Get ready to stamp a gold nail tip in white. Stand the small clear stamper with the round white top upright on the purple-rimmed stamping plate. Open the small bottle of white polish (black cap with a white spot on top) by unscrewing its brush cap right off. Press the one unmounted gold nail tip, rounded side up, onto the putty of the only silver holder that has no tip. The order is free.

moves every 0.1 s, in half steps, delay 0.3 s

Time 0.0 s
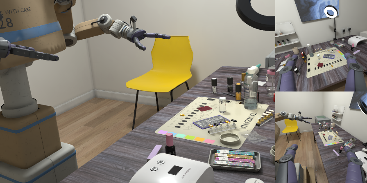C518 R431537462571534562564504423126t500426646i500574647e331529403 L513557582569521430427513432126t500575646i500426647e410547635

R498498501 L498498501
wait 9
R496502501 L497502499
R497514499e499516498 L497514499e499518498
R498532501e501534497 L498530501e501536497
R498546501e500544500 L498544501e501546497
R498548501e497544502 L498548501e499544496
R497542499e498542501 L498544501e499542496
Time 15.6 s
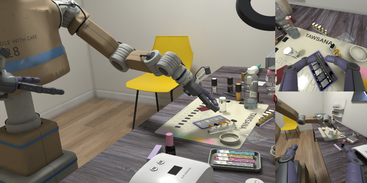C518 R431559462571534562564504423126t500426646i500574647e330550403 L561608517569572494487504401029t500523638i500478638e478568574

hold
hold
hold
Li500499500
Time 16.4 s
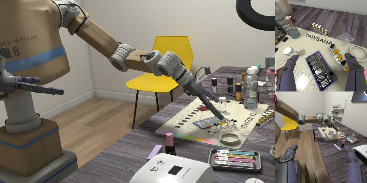C518 R431559462571534562564504423126t500426646i500574647e330550403 L561608517569572494487504401126t500574646i500427647e478568574

L497508502t500494500i500504500
L499506503t500503501i500503501
L499504503t500505500i500501500
L498504501t500499500i500501500
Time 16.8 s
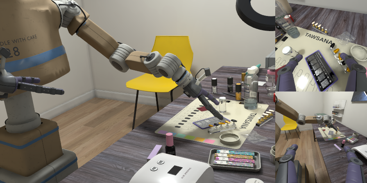C518 R431559462571534562564504423126t500426646i500574647e330550403 L561610517569572494487504401104t500561646i500440647e478568574

L498504501t500495499
L498502501t500496500i500503500
Li500500499
Lt500498500i500503500
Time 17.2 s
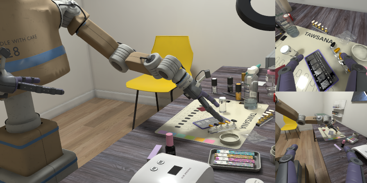C518 R431559462571534562564504423126t500426646i500574647e330550403 L561612517569572494487504401102t500560646i500442647e477568574

Lt500500499i500499500
Lt500499500
hold
hold
L498496501
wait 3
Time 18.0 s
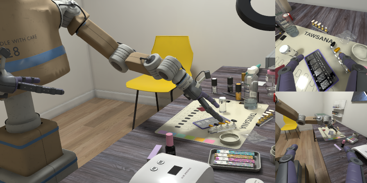C518 R431559462571534562564504423126t500426646i500574647e330550403 L561612517569572494487504401099t500558646i500443647e477568574

L498498501
L499502503
L499504503
L498506501
L497506502
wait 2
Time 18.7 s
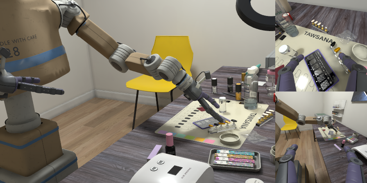C518 R431559462571534562564504423126t500426646i500574647e330550403 L561613517569572494487504401099t500558646i500443647e477568573

Lt500499500
hold
hold
hold
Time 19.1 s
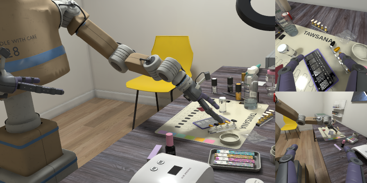C518 R431559462571534562564504423126t500426646i500574647e330550403 L561613516569572493487503401100t500559646i500443647e477569573

Lt500498500
hold
hold
hold
